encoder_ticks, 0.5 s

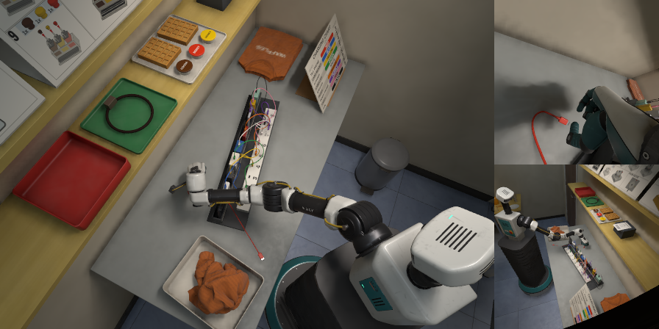R joints 22 44 49 5 -77 71, 333 -713 45, -16 6 -98, -9 -100 -4, 12, tips 18 28 106, 18 66 107, 6 44 74, -10 40 66, -22 39 60. Torso joints 420. Base. Camera 425 -103 1352, -22 -40 -89, -89 45 2
2294,2552,2603,2102,1174,2861,12,18,28,106,18,66,107,6,44,74,-10,40,66,-22,39,60,420,0,0,2048

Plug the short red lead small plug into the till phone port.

2323,2533,2548,2068,1191,2881,12,18,28,106,18,66,107,6,43,74,-11,40,66,-21,39,59,420,0,0,2048
